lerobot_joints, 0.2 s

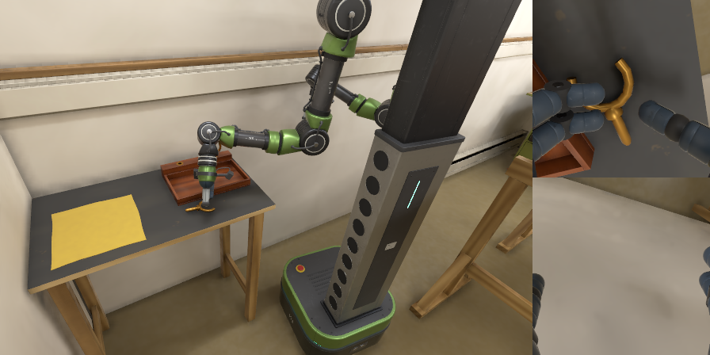R joints -38 11 100 -45 -105 -95, 493 -8 957, 12 2 -99, -50 86 -5, 126, tips 0 -75 146, 12 74 147, -12 74 147. L joints 76 -2 99 -39 -92 -96, 112 611 863, 3 3 -100, -95 30 -1, 25, tips 0 22 129, 12 -20 130, -12 -20 130. Torso joints 713. Base. Camera -682 760 1526, 75 -34 -57, -37 -92 7
{"right_j1.pos": -37.5, "right_j2.pos": 10.6, "right_j3.pos": 99.5, "right_j4.pos": -44.8, "right_j5.pos": -104.5, "right_j6.pos": -94.5, "right_grip.pos": 100, "right_thumb_x.pos": 0.0, "right_thumb_y.pos": -74.9, "right_thumb_z.pos": 145.6, "right_index_x.pos": 11.5, "right_index_y.pos": 73.6, "right_index_z.pos": 146.7, "right_middle_x.pos": -11.5, "right_middle_y.pos": 73.7, "right_middle_z.pos": 146.7, "left_j1.pos": 75.6, "left_j2.pos": -1.6, "left_j3.pos": 99.2, "left_j4.pos": -39.0, "left_j5.pos": -92.2, "left_j6.pos": -95.6, "left_grip.pos": 20, "left_thumb_x.pos": 0.0, "left_thumb_y.pos": 21.5, "left_thumb_z.pos": 129.2, "left_index_x.pos": 11.5, "left_index_y.pos": -20.3, "left_index_z.pos": 130.4, "left_middle_x.pos": -11.5, "left_middle_y.pos": -20.1, "left_middle_z.pos": 130.3, "t1.pos": 713.3, "forward.pos": 0.0, "left.pos": 0.0, "turn_left.pos": 0.0}

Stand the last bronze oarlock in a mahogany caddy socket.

{"right_j1.pos": -37.5, "right_j2.pos": 10.6, "right_j3.pos": 99.5, "right_j4.pos": -44.8, "right_j5.pos": -104.5, "right_j6.pos": -94.5, "right_grip.pos": 100, "right_thumb_x.pos": 0.0, "right_thumb_y.pos": -74.8, "right_thumb_z.pos": 145.6, "right_index_x.pos": 11.5, "right_index_y.pos": 73.6, "right_index_z.pos": 146.8, "right_middle_x.pos": -11.5, "right_middle_y.pos": 73.6, "right_middle_z.pos": 146.8, "left_j1.pos": 75.7, "left_j2.pos": -0.9, "left_j3.pos": 93.9, "left_j4.pos": -39.0, "left_j5.pos": -88.7, "left_j6.pos": -92.4, "left_grip.pos": 20, "left_thumb_x.pos": 0.0, "left_thumb_y.pos": 21.6, "left_thumb_z.pos": 129.2, "left_index_x.pos": 11.5, "left_index_y.pos": -20.9, "left_index_z.pos": 130.3, "left_middle_x.pos": -11.5, "left_middle_y.pos": -20.2, "left_middle_z.pos": 130.3, "t1.pos": 713.3, "forward.pos": 0.0, "left.pos": 0.0, "turn_left.pos": 0.0}
